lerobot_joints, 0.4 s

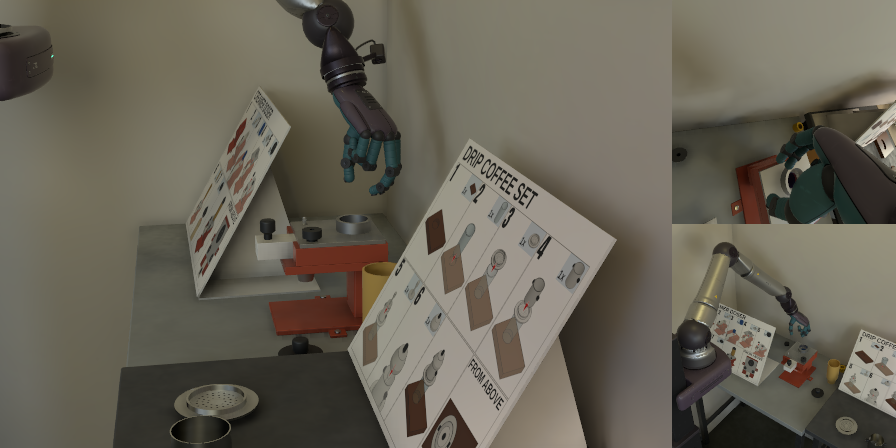R joints -24 65 -34 84 15 25 40, 622 -42 150, -21 5 -98, 70 -69 -19, 38, tips 15 20 124, 24 73 125, 7 73 125, -10 40 66, -21 39 59. Torso joints 857. Base. Camera 475 -1520 509, 7 96 -28, 100 -7 -1
{"j1.pos": -23.8, "j2.pos": 64.9, "j3.pos": -34.1, "j4.pos": 83.6, "j5.pos": 14.9, "j6.pos": 24.7, "j7.pos": 39.8, "grip.pos": 40, "thumb_x.pos": 14.7, "thumb_y.pos": 20.0, "thumb_z.pos": 124.1, "index_x.pos": 23.7, "index_y.pos": 73.1, "index_z.pos": 125.1, "middle_x.pos": 6.6, "middle_y.pos": 73.4, "middle_z.pos": 125.3, "ring_x.pos": -9.7, "ring_y.pos": 40.4, "ring_z.pos": 65.9, "little_x.pos": -21.3, "little_y.pos": 39.1, "little_z.pos": 59.4, "t1.pos": 857.0, "forward.pos": 0.0, "left.pos": 0.0, "turn_left.pos": 0.0}

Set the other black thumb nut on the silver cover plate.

{"j1.pos": -2.4, "j2.pos": 63.9, "j3.pos": -2.9, "j4.pos": 82.9, "j5.pos": 0.9, "j6.pos": 6.1, "j7.pos": 3.0, "grip.pos": 40, "thumb_x.pos": 14.3, "thumb_y.pos": 20.2, "thumb_z.pos": 124.2, "index_x.pos": 23.7, "index_y.pos": 73.9, "index_z.pos": 125.0, "middle_x.pos": 6.6, "middle_y.pos": 73.3, "middle_z.pos": 125.3, "ring_x.pos": -9.8, "ring_y.pos": 40.5, "ring_z.pos": 65.8, "little_x.pos": -21.1, "little_y.pos": 39.1, "little_z.pos": 59.5, "t1.pos": 856.9, "forward.pos": 0.0, "left.pos": 0.0, "turn_left.pos": 0.0}
